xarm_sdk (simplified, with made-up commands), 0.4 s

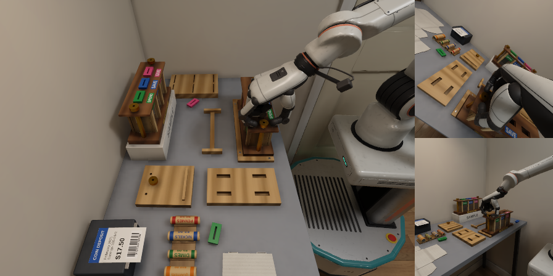R 505 136 132, 3 -1 -100, 99 16 3, 21, tips 23 37 154, 24 96 157, 9 62 105, -14 57 94, -30 55 84. Base. Camera 610 644 620, 9 -67 -73, -100 -10 -3
arm.set_servo_cartesian([505.1, 136.0, 132.4, 178.4, 0.7, 99.0])
arm.set_gripper_position(129)
arm.move_thumb(23.4, 36.9, 154.1)
arm.move_index(24.2, 95.5, 156.7)
arm.move_middle(9.2, 62.2, 105.2)
arm.move_ring(-13.9, 56.9, 93.9)
arm.move_little(-30.1, 55.4, 84.4)
base.move(0.0, 0.0, 0.0)

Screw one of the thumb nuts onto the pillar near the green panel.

arm.set_servo_cartesian([506.7, 136.2, 133.5, 178.1, 0.3, 115.3])
arm.set_gripper_position(128)
arm.move_index(23.8, 95.2, 156.4)
arm.move_middle(9.2, 62.1, 104.8)
arm.move_ring(-14.0, 56.9, 93.2)
arm.move_little(-30.1, 55.9, 84.0)
